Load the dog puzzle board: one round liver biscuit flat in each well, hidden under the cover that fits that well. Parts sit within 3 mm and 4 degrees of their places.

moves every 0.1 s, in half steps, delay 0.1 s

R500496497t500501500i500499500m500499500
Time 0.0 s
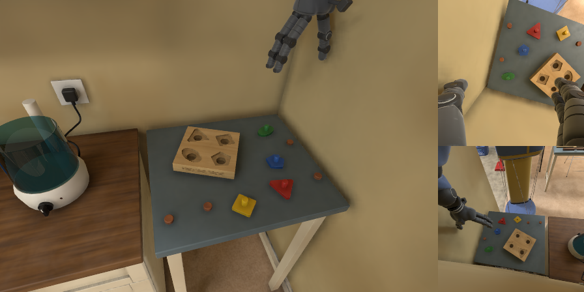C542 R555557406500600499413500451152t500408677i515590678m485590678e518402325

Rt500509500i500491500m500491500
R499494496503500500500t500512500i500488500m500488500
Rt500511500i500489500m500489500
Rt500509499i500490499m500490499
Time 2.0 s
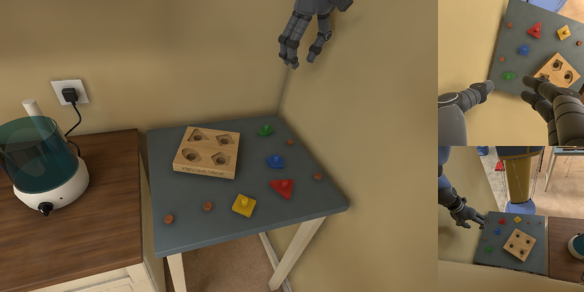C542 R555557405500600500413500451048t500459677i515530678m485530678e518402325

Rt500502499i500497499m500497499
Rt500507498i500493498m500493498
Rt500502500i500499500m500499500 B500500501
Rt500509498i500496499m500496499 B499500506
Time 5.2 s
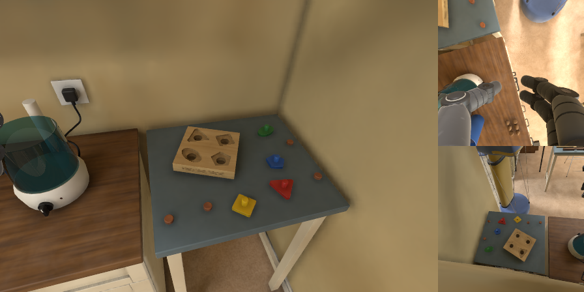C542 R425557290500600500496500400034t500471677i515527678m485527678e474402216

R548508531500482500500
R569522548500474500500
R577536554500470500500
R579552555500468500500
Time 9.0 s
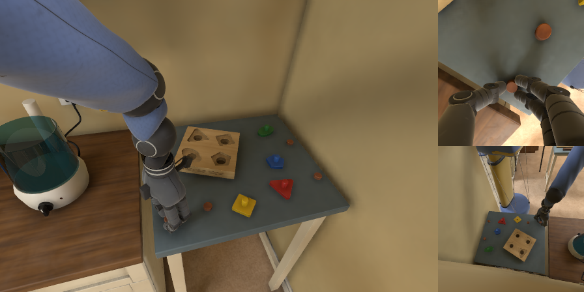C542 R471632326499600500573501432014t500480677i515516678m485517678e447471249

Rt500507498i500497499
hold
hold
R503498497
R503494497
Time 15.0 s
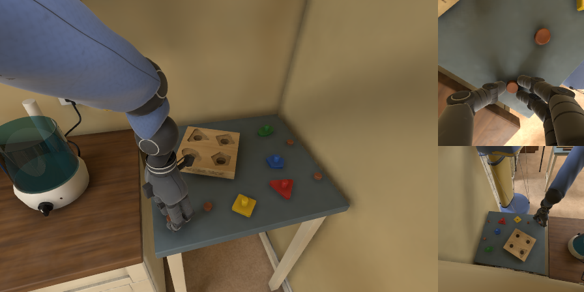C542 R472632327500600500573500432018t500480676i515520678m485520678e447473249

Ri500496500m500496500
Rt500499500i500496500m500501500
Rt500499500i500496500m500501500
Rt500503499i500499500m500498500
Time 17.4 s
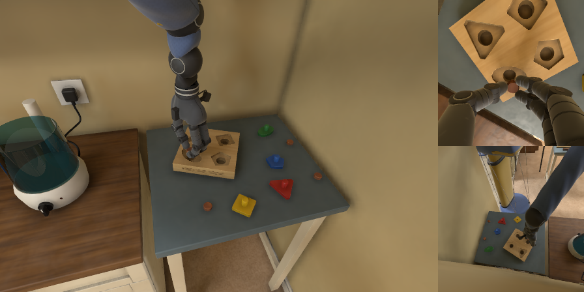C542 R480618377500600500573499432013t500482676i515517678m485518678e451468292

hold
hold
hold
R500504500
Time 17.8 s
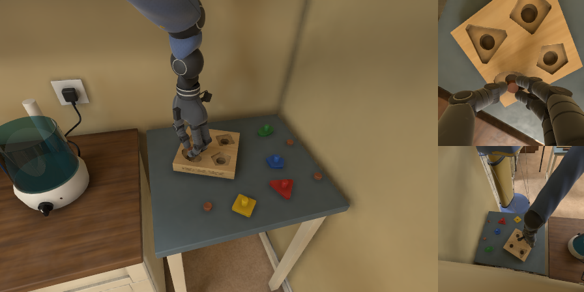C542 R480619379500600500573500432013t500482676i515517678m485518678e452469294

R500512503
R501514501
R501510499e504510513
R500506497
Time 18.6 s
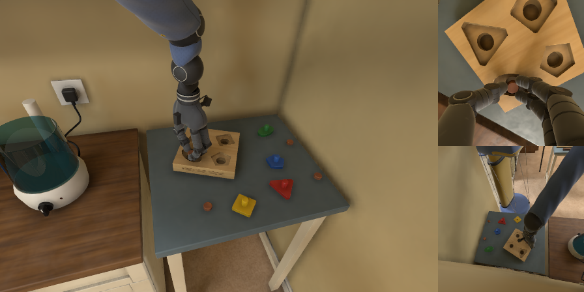C542 R480623379500600500573500432013t500482676i515517678m485518678e452472295

hold
Rt500498500i500502500m500502500
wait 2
Rt500498499i500502499m500502499
Rt500497500i500503500m500502500
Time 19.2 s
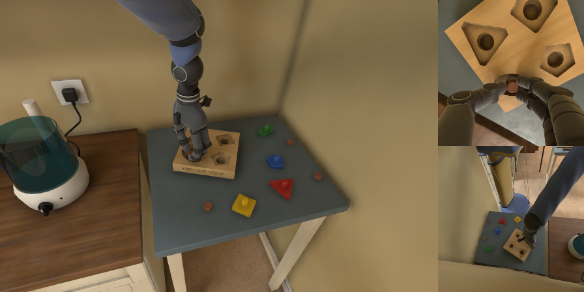C542 R480623379500600500573500432016t500481676i515519678m485520678e452472295

R501496499t500497500m500503500
Rt500497501m500503501
hold
Rm500502500
Rt500499500m500502500
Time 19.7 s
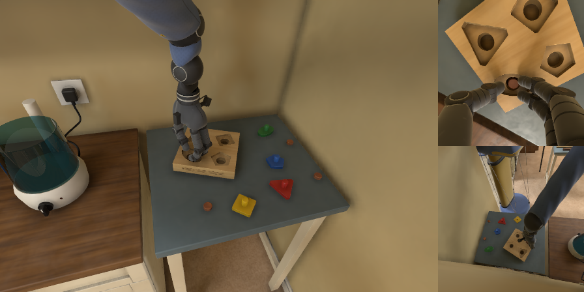C542 R480623379500600500573500432024t500476677i515522677m485524678e452472295

Rm500503500
Rm500502500
R503494497t500495500i500505500m500503500
R503488497i500506500m500504500
R503478494500498500500
R508474476500490500500t500498500m500501500
R517474454500480500500
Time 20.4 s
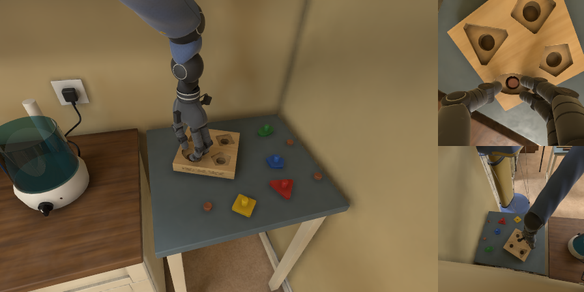C542 R480621379500600500574500432033t500472677i515527678m485528678e452470295

R525480430500476500500
R531490416500476500500
R532500411500474500500
R532506411500474500500e489512439
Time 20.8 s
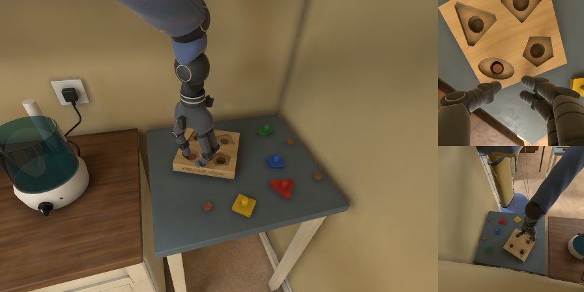C542 R486618364500600500585500447034t500471677i515528678m485528678e448470279

R534510411500476500500
R533514412499476499500
R530520420499476499500
R524526432500476500500
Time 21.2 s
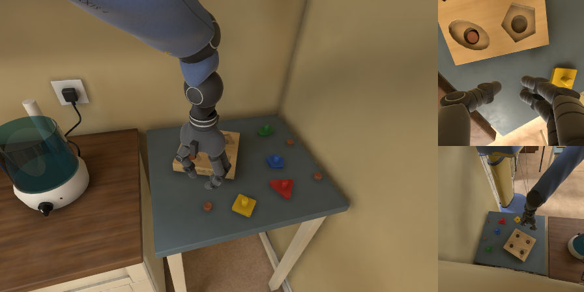C542 R492620348500600501592501462034t500471677i515528678m485528678e447472269

R517528451500478500500
R512526469499482499500
R506514486
hold
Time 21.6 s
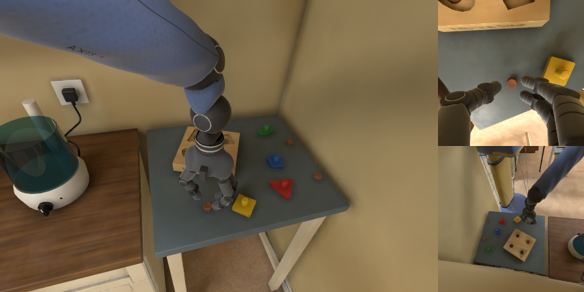C542 R495626337500600500597500477034t500471677i515528678m485527678e447479260

hold
R501510499t500504500i500497500m500497500
R501522499t500505500i500496500m500496500
R501524499500498500500t500505500m500496500e502520511
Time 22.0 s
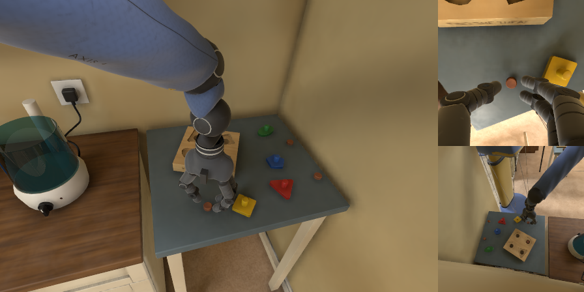C542 R495629336500600500597500478031t500473677i515527678m485526678e447482260

R500518500t500505500i500496500m500496500
R500508500501500501500t500505500i500496500m500496500
Rt500505500m500496500
Rt500505500i500496500m500496500
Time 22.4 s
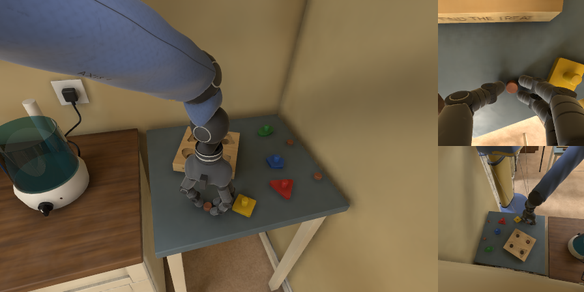C542 R495632337500600500598500478022t500478676i515523678m485522678e447483261

Rt500505500i500496500m500496500
Rt500505500m500496501
Rt500505500i500496501m500496501
Rt500500499i500496501m500501500
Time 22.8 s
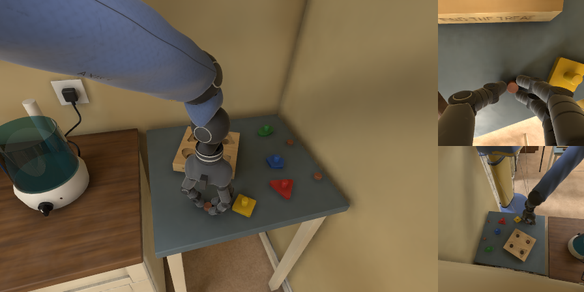C542 R495632337499600500598501478015t500481677i515518678m485519678e447483261

Rt500500499i500496500
Rt500504499i500499499m500497499
Rt500508498i500499499m500494499
hold
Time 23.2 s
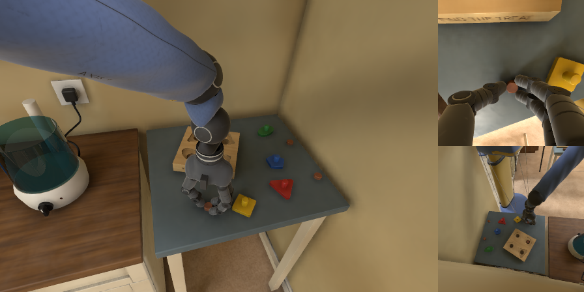C542 R495632337500600500598500478014t500481677i515517678m485518678e447483261

R503498497i500497499m500495499
R503494497t500506498
R503486497
R503474500500498500500t500505499
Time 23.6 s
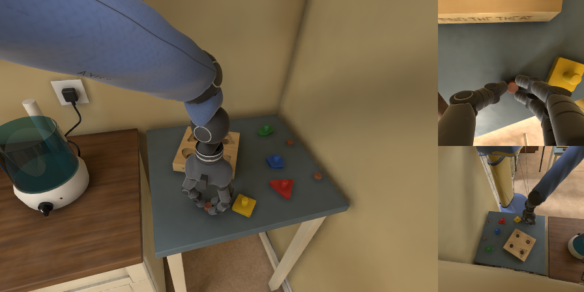C542 R495632337500600500598500478012t500483677i515517678m485518678e447483261

R506462519500486500500t500504499i500498499m500496499
R513454543500472500500
R517454569500464500500
R521460587500464500500t500505498i500497499m500495498e507494581
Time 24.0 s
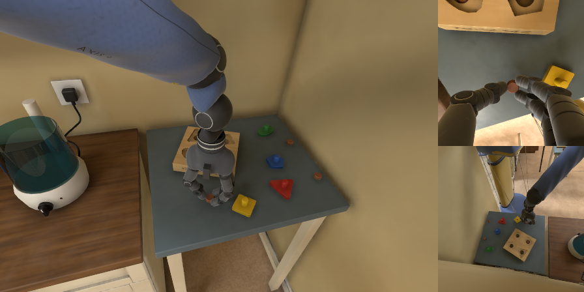C542 R496625341500600500599500488013t500482677i515517678m485518679e447479264

R525468597500464500500e511498594
R525474597500464500500
R524482590500464500500i500496499
R520492580501466501500
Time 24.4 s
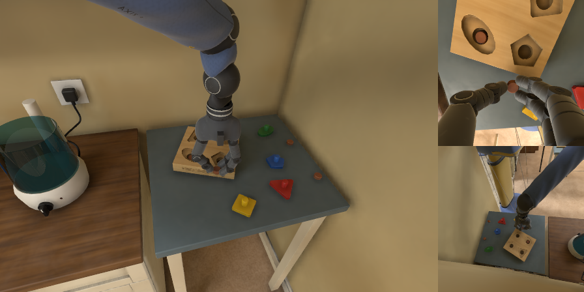C542 R500618361500600500599500516012t500483677i515517678m485518678e449479282

R516506559501470501500
R510516534501474501500
R507512516503484500500
R503502503
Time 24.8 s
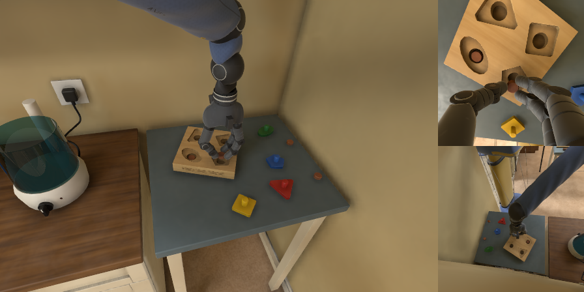C542 R503620374500600499593500538012t500482677i515517678m485518678e452484293

hold
hold
R501502499
R500508497
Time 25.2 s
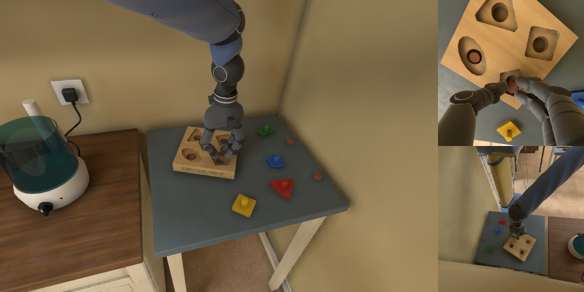C542 R504620375500600500592500540012t500482677i515517678m485518678e452485293

R500508497
R502508496
R503504497
R503502497
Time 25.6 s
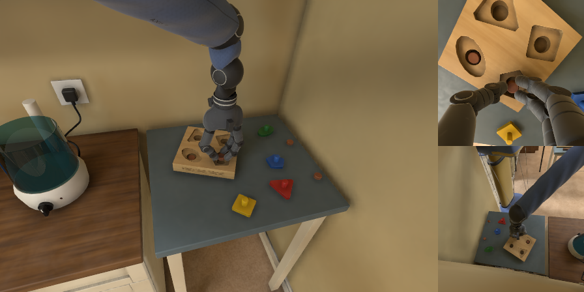C542 R503622375500600500592500540012t500482677i515517678m485518678e452487293

hold
hold
hold
Rt500498500i500502500m500502500
hold
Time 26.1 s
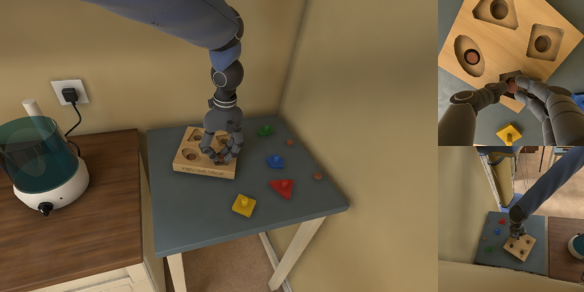C542 R504623375500600500592500540013t500482677i515517678m485518678e452487293

hold
Rt500498500i500502500m500502500
Ri500502500
Ri500502500
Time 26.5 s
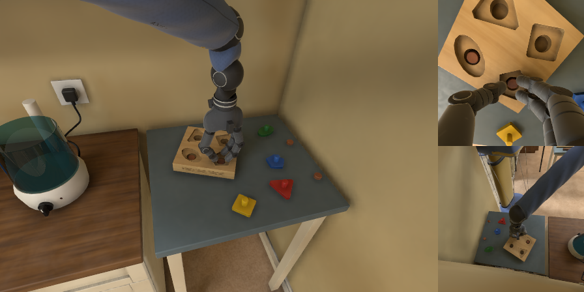C542 R504623375500600501592500540018t500480677i515520678m485521678e452487293

Rt500498499i500502500m500502499
Ri500502500
Rm500502500
Rt500497500m500503500
Rt500496501
Rt500495501
R500496497t500493501i500505500m500504501
R500488497t500491501i500506500m500505501
R504480499499498501500t500490501m500505501
